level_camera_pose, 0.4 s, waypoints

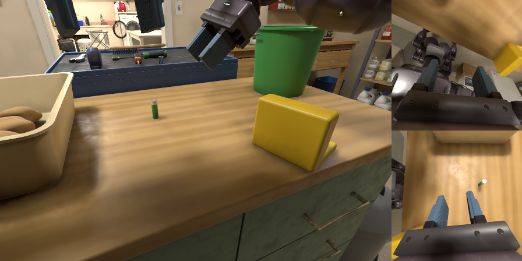R 13 59 401, -65 72 -24, -49 -17 85, 38. L -78 -1 217, 13 98 -15, 77 0 64, 68. Camera 222, 0 48 87, 100 0 0
R503515350435572476451483585038 L481500304513598485577500564068

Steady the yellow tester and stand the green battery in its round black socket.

R476534367419558492491501600038 L480500304513598485577500564068
